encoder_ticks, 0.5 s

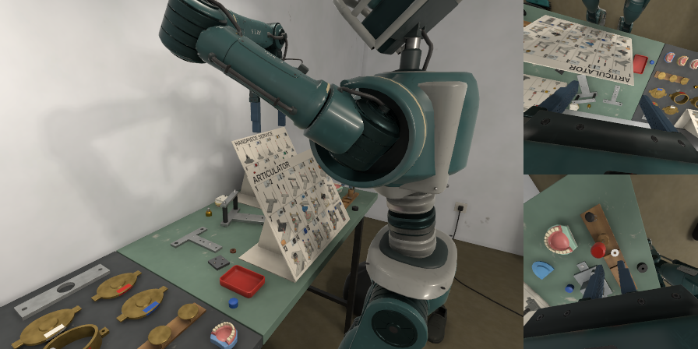R joints 74 98 -103 120 -103 65 126, 276 -445 80, -2 0 -100, -98 20 2, 25. L joints 125 28 -94 111 -56 91 -97, 335 61 391, -1 0 -100, 0 100 0, 110. Torso joints 484. Base. Camera -85 700 510, 54 -78 -32, -82 -57 -1
2890,3161,880,3410,878,2792,3480,25,3475,2365,984,3313,1414,3085,942,110,484,0,0,2048

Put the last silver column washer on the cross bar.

2864,3136,858,3388,854,2744,3494,25,3475,2365,983,3313,1414,3085,942,110,484,0,0,2048
